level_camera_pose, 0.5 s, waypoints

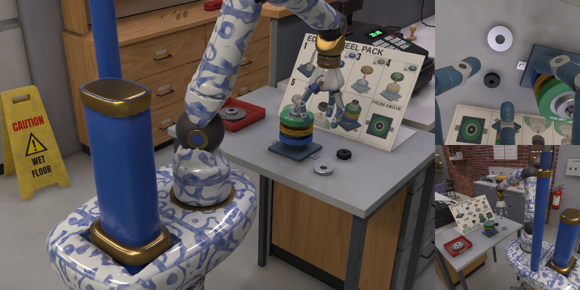R 278 567 1264, 0 100 0, -50 0 87, 67, tips 0 -41 146, 36 21 146, -36 21 146. Base. Camera 726, -1 45 89, 100 2 0
R569642566500600500450500587067t500500500i500500500m500500500 B500500500

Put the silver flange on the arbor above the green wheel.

R571664562500600500450500587068t500501500i499500500m501500500
